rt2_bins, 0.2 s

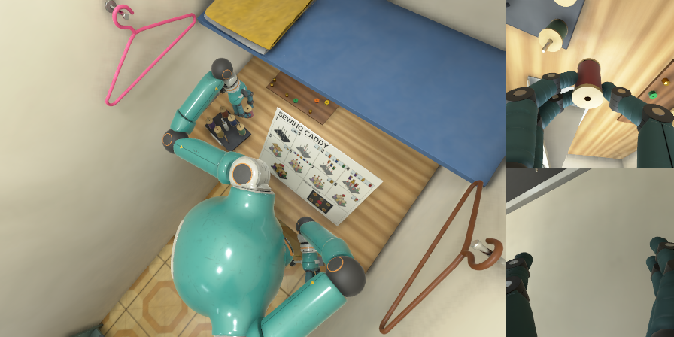R 266 -113 109, 17 -99 -1, 35 7 -93, 126, tips 0 -75 146, 12 74 147, -12 74 147. L -28 563 143, 25 -8 -97, 33 94 1, 22, tips 0 20 145, 12 -20 146, -12 -19 146. Base. Camera 166 38 1073, -15 28 -95, 99 10 -13

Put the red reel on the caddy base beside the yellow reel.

0 128 128 128 128 128 128 0 128 128 128 128 128 128 128 128 128 102 102 140 128 128 128 240 128 128 128 128 128 128 128 128 128 128 128 128
